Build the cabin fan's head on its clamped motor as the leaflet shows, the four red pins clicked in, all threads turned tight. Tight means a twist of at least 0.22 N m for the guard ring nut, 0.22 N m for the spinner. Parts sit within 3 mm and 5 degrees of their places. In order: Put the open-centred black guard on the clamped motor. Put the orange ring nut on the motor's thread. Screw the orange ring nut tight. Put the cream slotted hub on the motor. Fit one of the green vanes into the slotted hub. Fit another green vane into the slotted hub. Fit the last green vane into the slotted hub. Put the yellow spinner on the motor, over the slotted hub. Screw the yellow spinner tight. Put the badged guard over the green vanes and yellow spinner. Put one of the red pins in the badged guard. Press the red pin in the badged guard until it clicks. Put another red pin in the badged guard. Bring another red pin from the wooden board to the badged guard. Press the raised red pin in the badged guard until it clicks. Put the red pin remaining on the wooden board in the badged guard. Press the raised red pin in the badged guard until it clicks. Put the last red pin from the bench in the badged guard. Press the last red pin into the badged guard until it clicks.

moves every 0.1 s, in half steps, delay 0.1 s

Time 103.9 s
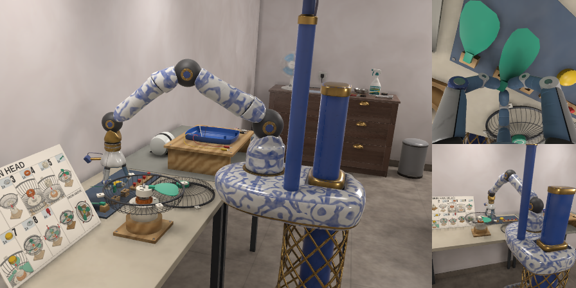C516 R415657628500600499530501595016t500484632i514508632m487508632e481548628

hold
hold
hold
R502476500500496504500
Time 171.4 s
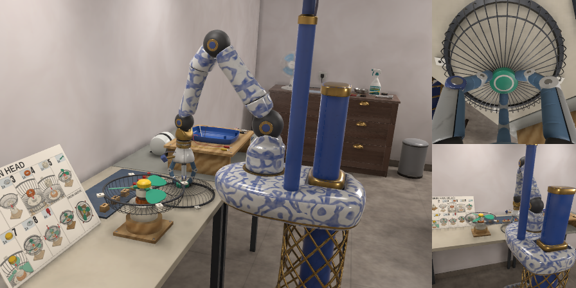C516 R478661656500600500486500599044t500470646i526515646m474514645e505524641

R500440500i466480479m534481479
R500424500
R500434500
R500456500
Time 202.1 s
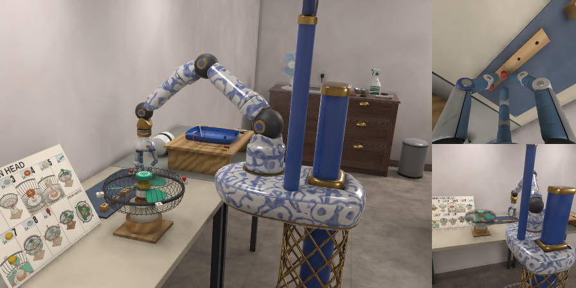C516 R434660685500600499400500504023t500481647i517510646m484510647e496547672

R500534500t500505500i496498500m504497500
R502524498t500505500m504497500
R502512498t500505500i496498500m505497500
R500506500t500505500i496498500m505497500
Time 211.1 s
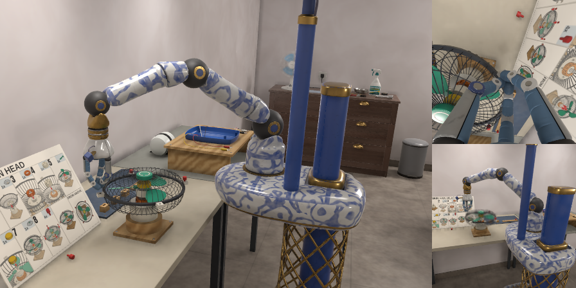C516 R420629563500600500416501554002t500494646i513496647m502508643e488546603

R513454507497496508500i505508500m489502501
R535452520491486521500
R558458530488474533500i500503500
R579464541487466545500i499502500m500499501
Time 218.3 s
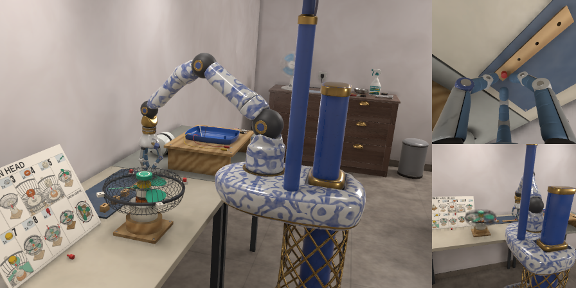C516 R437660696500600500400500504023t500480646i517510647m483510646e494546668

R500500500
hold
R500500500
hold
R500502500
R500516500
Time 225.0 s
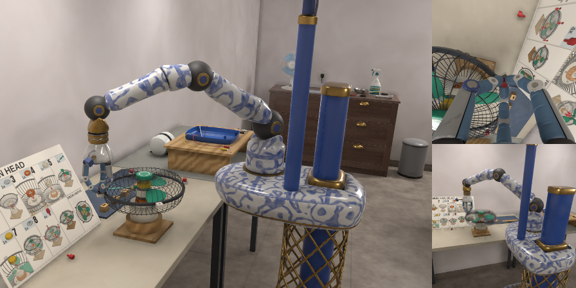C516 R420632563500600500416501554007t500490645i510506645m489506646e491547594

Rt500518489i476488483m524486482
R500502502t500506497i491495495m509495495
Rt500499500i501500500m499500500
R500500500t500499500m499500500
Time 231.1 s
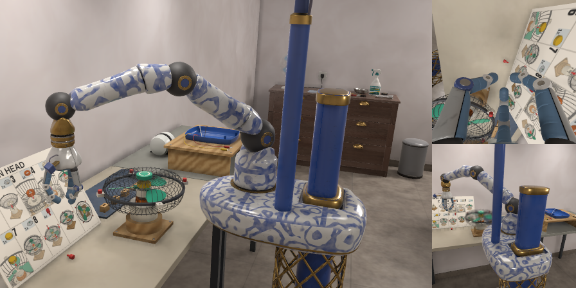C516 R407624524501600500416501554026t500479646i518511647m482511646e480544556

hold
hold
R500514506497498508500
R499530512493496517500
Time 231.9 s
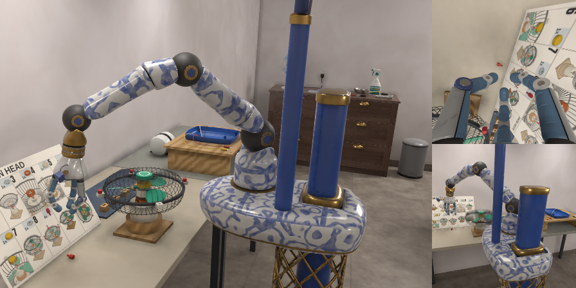C516 R407634527485598492414491551026t500479646i518511647m482511646e484537560

R497592514507490487500
R497582510512492475500
R498574506512494473500
R498566504509496481500
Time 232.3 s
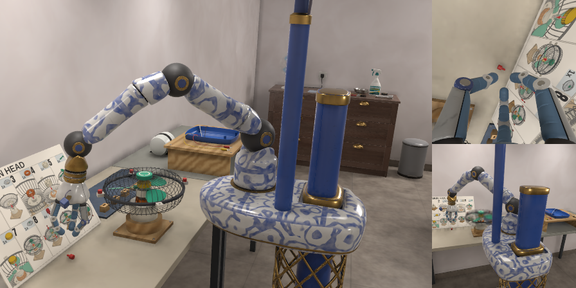C516 R407653530491600496411494544026t500479646i518511647m482511646e476548558

R498548502505498492500
R500528500502500498500
R500514500
hold
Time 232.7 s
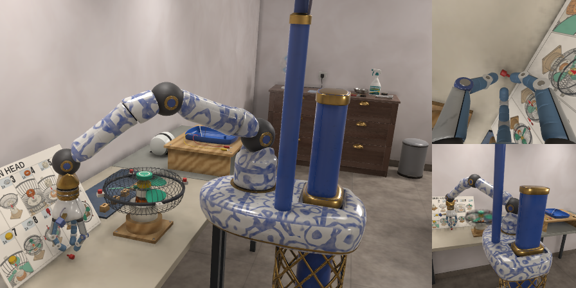C516 R407664531501600500410500543026t500479646i518511647m482511646e471559556

hold
R502500500
hold
hold
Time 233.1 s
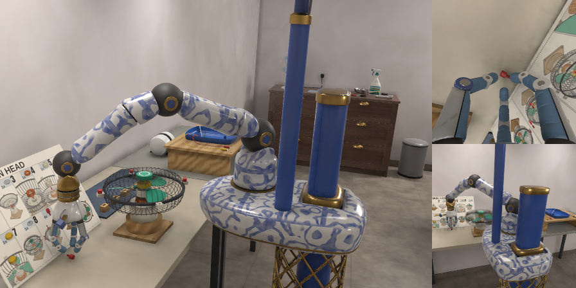C516 R407665531500600500410500543026t500479646i518511647m482511646e471560556

hold
R500518500
R502534498t500502500i498498500m502499500
R502536498t500505500i496497500m504498500
R500526498
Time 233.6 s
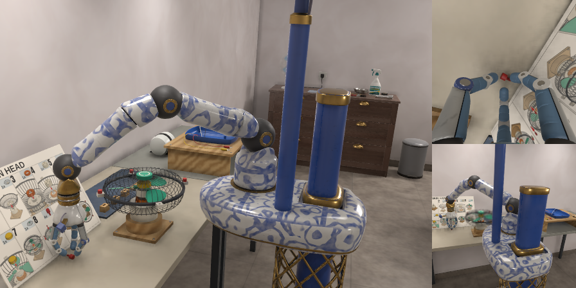C516 R407669531500600500410500543025t500480646i518510647m482510646e470562556

R500514500t500505500i496498500m504497500
Rt500504500i496498500m504498500
Rt500504500i496498500m504498500
Rt500504500i496498500m504498500
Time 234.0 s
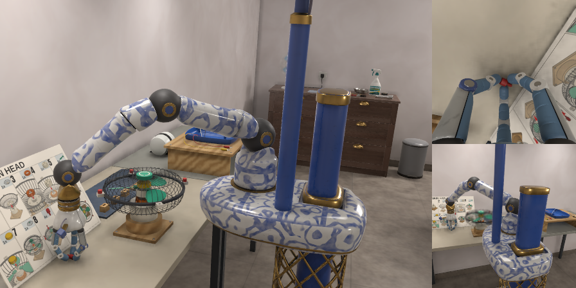C516 R407672530500600500410500543015t500485646i513508647m486508646e469564556

Rt500502499i497499499m503498499
Rt500505497i493496496m507496496
Rt500507496i490494494m510494494
Ri491495495m509495495
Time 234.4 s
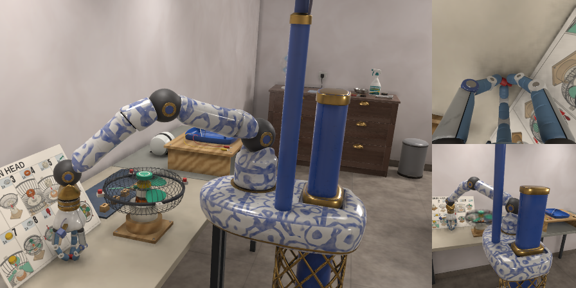C516 R407672530500600500410500543012t500487646i512507647m488507647e469564556

R502502502
R502490502
R500474500
R500452500
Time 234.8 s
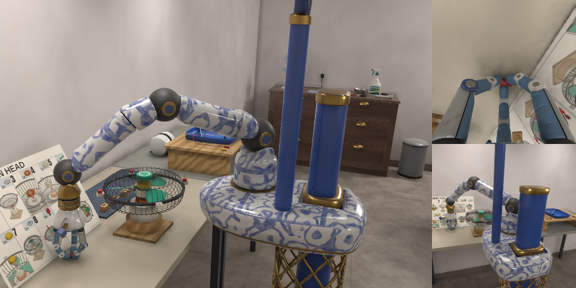C516 R407670530500600500410500543011t500487646i512507646m488507646e470563556

R500442502
R500450502
R500466500500500498500
R500482500
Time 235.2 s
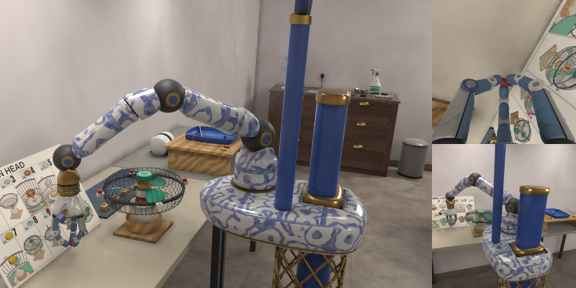C516 R407660531500600500410500543011t500487646i512507646m488507646e472557557

hold
R500500500
hold
R500496500500498500500
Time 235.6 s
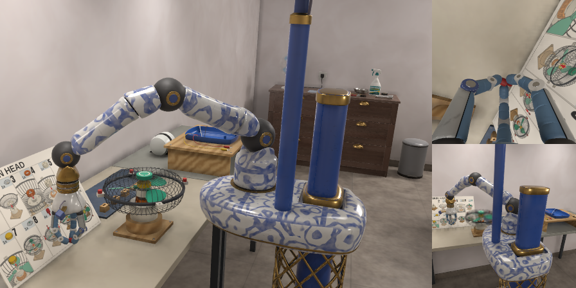C516 R407659530501600500410501543011t500487646i512507646m488507646e472556557

R502472500506490504500
R506446500512478505500
R512426499527456508500
R520416501539438509500
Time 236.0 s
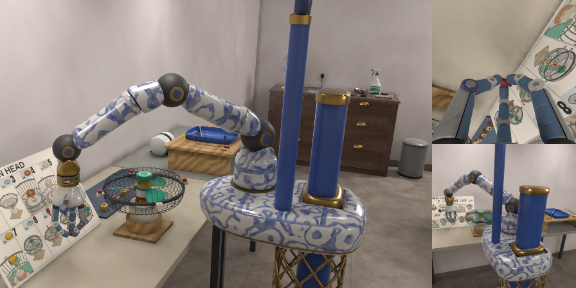C516 R407651531498600506405496532011t500487646i512507646m488507646e475553556

R530414502549428507500
R538418505552426502500
R545426507556428498500
R553432510560432492500
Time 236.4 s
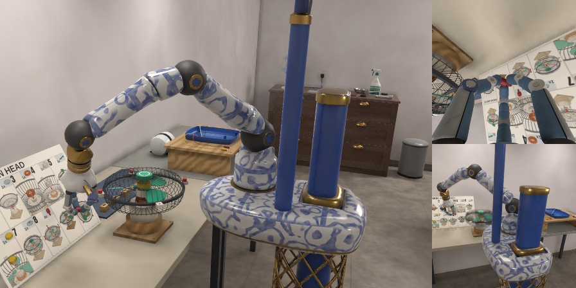C516 R414633532483592534403491477011t500487646i512507646m488507646e487542549

R561438512565436485500
R567444513567438481500
R573452515568442475500
R577460517570448471500
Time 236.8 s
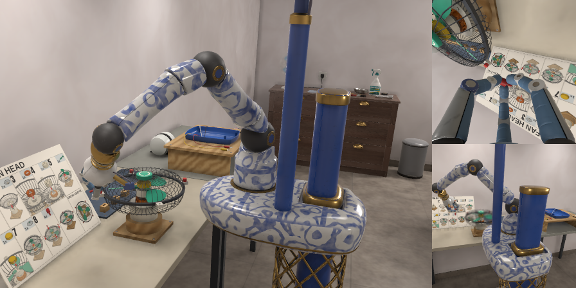C516 R426620536469573561426521436011t500487646i512507646m488507646e500535543

R579468519572454469500
R584474520576460465500
R586480520577466461500
R586488520577472459500
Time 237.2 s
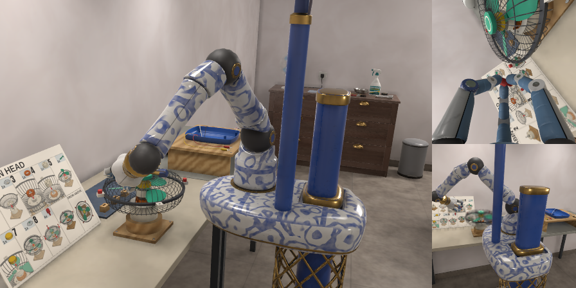C516 R443613540459544580459569440011t500487646i512506646m488507646e509533538

R586496522579478456500
R586504522577484457500
R582518522564492463500
R574534521546498475500
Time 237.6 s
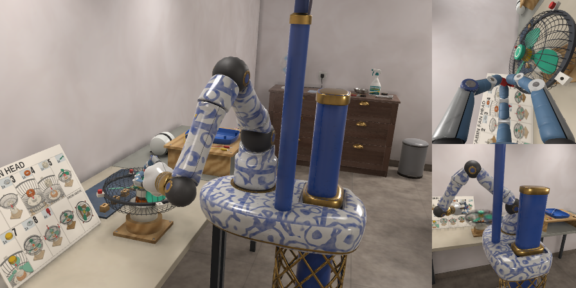C516 R461611545454511588493598484011t500487646i512506646m488507646e515537531

R545550513525500486500
R516560505e498550464
R502562502
R500556502
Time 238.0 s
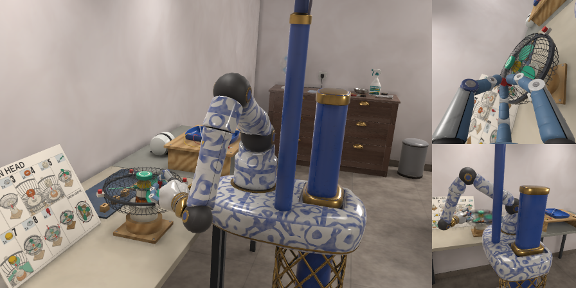C516 R469622547454501589502600499011t500487646i512507646m488507646e516547523

R500540500
R500524500
R500512502
R500506502
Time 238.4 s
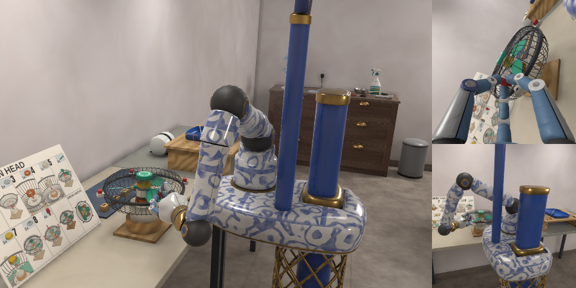C516 R469629547454501589502600499011t500487646i512506646m488507646e514554519

hold
hold
hold
R500504498
R500508498
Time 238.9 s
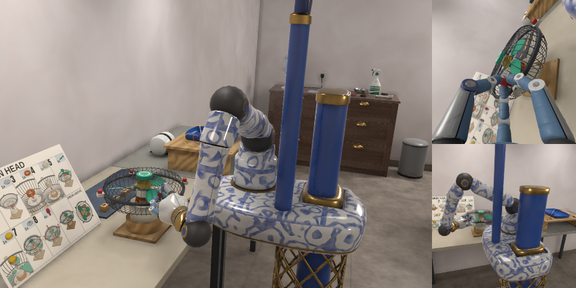C516 R469630547454502589502600499011t500487646i512506646m488507646e514554519

R500508498
R500508500
hold
R500502500
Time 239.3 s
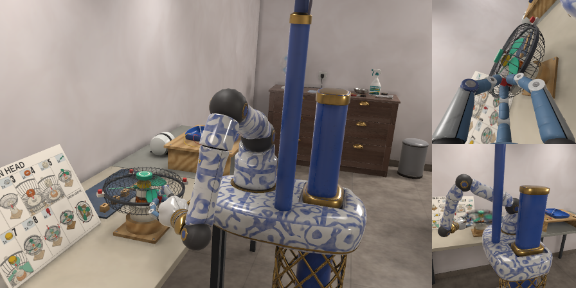C516 R469632547454502589502600499011t500487646i512506646m488507646e514556518

hold
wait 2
R500504500
R500510500
R500508500
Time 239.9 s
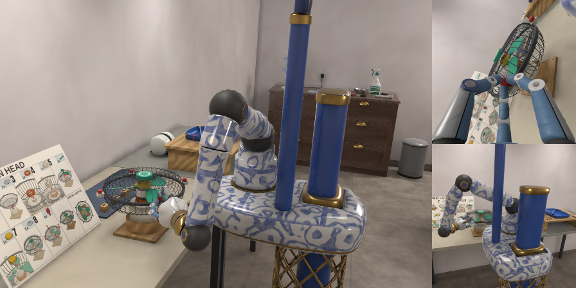C516 R469633547454502589502600499011t500487646i512506646m488507646e514556518

R500504500
Ri493496496m506495496
hold
hold
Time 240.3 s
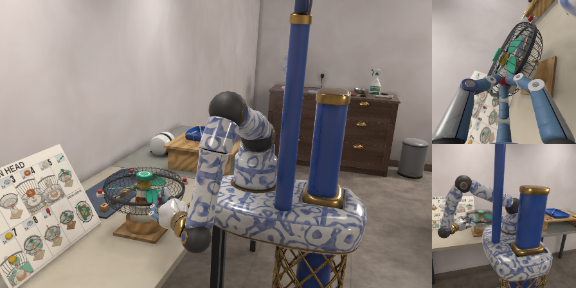C516 R469633546454502589502600499010t500486647i511506645m489506645e514557518

Rt500504498i497498498m503498498
Rt500501500i500500501m500501500
Rt500499500i501501500m499501500
Rt500499500i501501500m498501500
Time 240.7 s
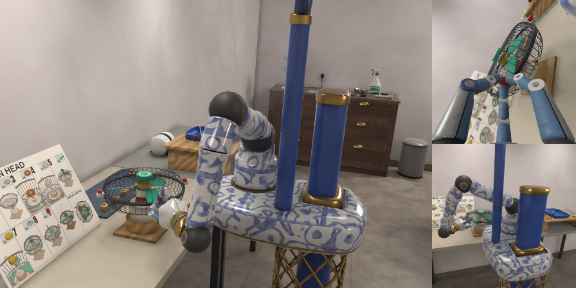C516 R469633547454502589502600499012t500484647i511506646m489506645e514557518

Rt500498499i502502499m498502500
Rt500498499i503502500m497502500
Rt500498499i503502500
Rm498502500
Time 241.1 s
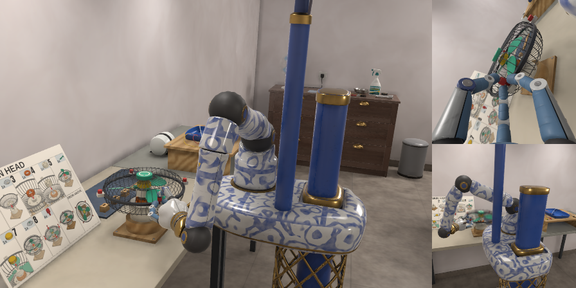C516 R469633547454502589502600499017t500482647i514507645m486507645e514557518

R500498500t500499500i502502500
Ri500501500m499502500
R500496500
Rm500500501
R502498498
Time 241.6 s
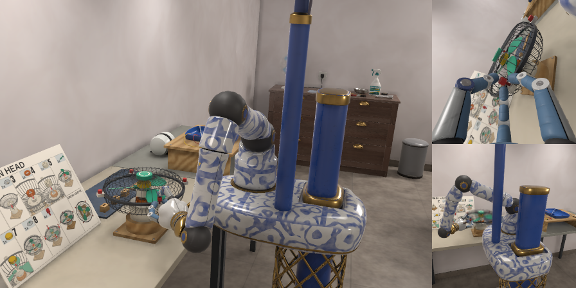C516 R469633546454502589502600499020t500481646i515509645m485509645e514557518

R507498489i501500501m500500501
R511498483i501501501
R511500481m499501500
R509498479
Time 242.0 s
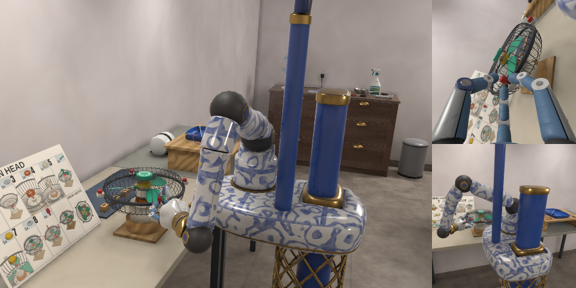C516 R470633544454502589502600499021t500481646i516509646m484509646e515557517

R510490475
R512478475i501500500
R512466477
R513460479
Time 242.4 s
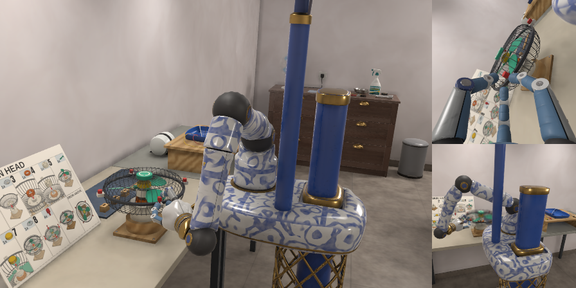C516 R472630539454502589502600499022t500481646i516509646m484510646e516557517

R511462483
R507472487
hold
hold
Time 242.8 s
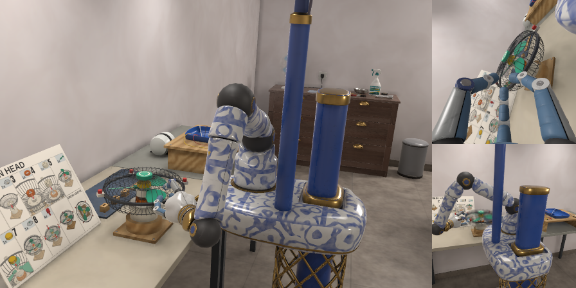C516 R475623536454502589502600499022t500481646i516509646m484510646e519552519

hold
R498494502486500497500t500501499i498499499m502499499
R496488506467502492500t500505498i494497497m506496497
R495486510449504490500t500501500i499499500m501499500
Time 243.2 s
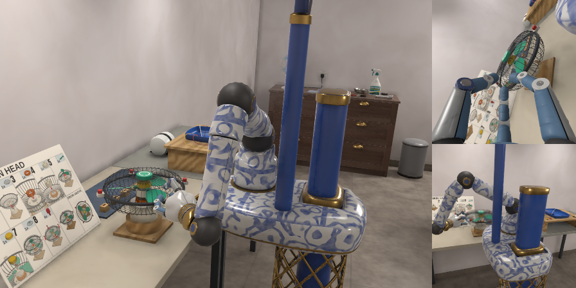C516 R474623535454506589503600495022t500481646i516509646m484510646e519550520

R495490510437506488500t500503499i496498498m504498498
R495490510433508487500t500505498i494497497m506497497
R495490512433510487500t500498501i502502502m497502502
R493490515433514487500
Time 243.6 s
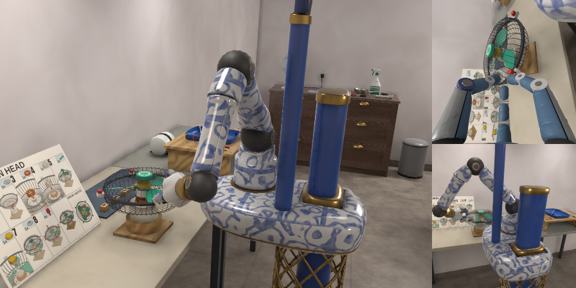C516 R474622537460546579509588454012t500485645i512507644m489507644e518531536

R491492515433518487500i506503503
R491494517433522485500
R491496519435528484500m499500500
R490496523437534484500
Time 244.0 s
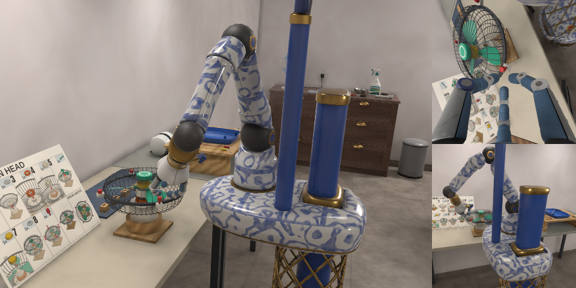C516 R473621540474582551508555417021t500482646i516509647m484509647e520516559

R488498525439540484500
R484500527445550486500
R482504529453560487500
R486508527469560490500
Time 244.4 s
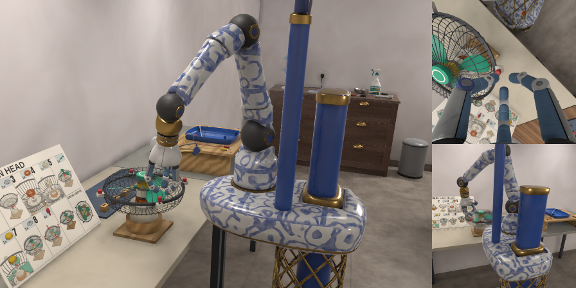C516 R471622544493599515483513402021t500481646i516509647m484509647e524510576

R490508523484552495500
R493510515494534496500
R497510508498518498500
R498508504
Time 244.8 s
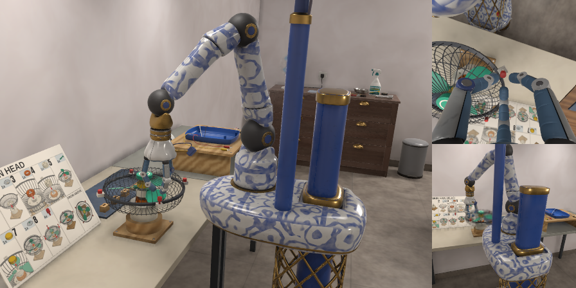C516 R468624548500600500448500414021t500481646i516509647m484509647e523510579

hold
hold
R500500500
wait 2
R502516500
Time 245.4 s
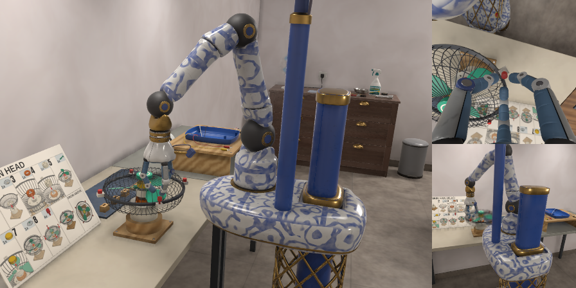C516 R468625548501600500446500416021t500481646i516509647m484509647e522510579

R502530498
R500528498
R500518500
R502508500
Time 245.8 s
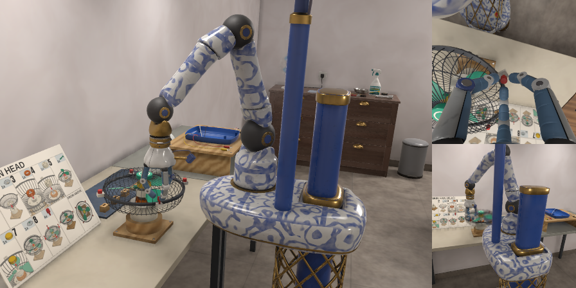C516 R468629548501600500446500416021t500481646i516509647m484509647e520511577

R502504500
R500502500
hold
Rt500502500i498499500m502499500
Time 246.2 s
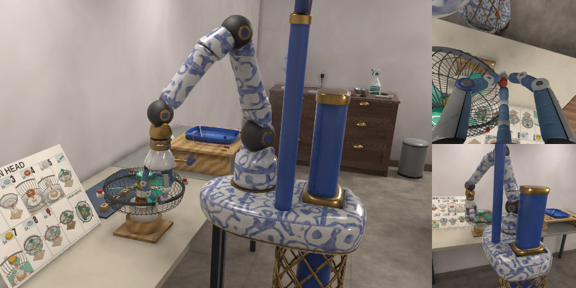C516 R468631548501600500446500416021t500481646i516509647m484509647e519511576

Rt500505500i496498500m504498500
Rm504498500
Rt500505500i496498500m504498500
Rt500505500i496497500m504498500
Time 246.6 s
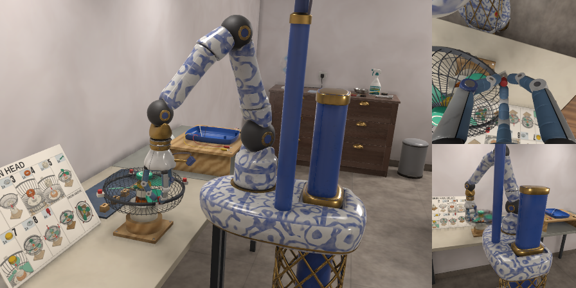C516 R468631548501600500446500416014t500486646i513508647m487507647e519511576

Rt500505500i496497500m505497500
Rt500503499i496498498m504497498
Rt500508495i489494493m511493493
Rt500513491i482490487m518490487
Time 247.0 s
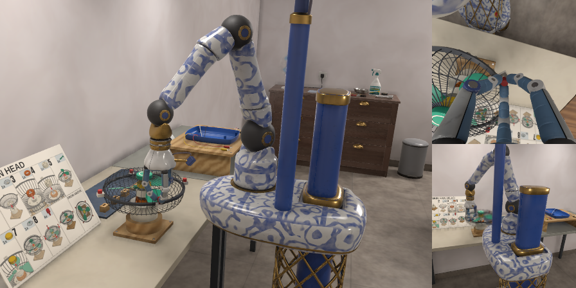C516 R468630548501600500446500416010t500488647i512507647m489507647e519511576

Rt500514491i481489487m519489487
Ri482490488m518490488
hold
Rt500513493
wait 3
R502500500
R502502500
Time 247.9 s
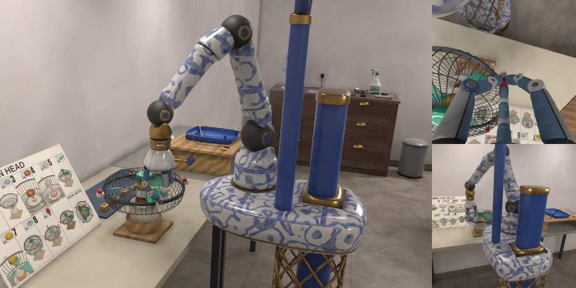C516 R468631548501600500446500416008t500489646i511506646m489506646e519511576

hold
R500502500
R500502500
hold
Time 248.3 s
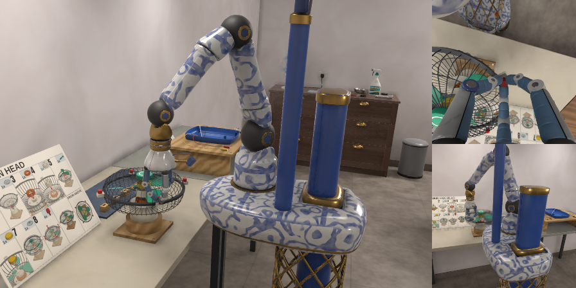C516 R469631548501600500446500416008t500489646i511506646m489506646e519511576

hold
hold
hold
hold
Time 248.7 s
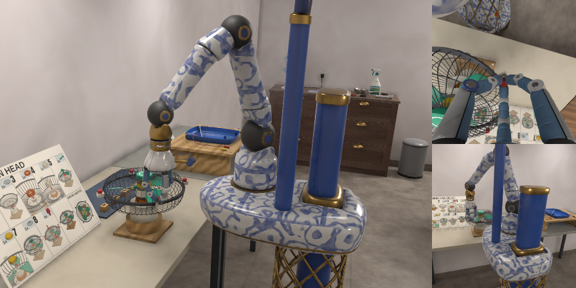C516 R469631548501600500446500416008t500489646i510506646m489506646e519511576

R500502502
R500504502
R500504500
R502504500i483491490
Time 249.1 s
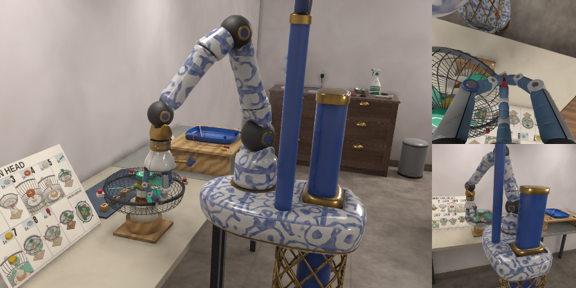C516 R468631548501600500446500416008t500489646i510506646m489506646e518511576

hold
hold
R500500500
R500498500
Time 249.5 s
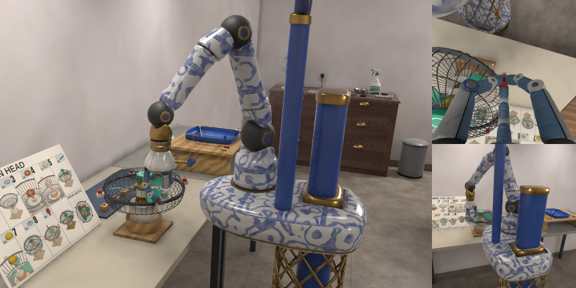C516 R469631548501600500446500416008t500489646i510506646m489506646e518511576

R502500500
R502502500
R502504500
R500506500
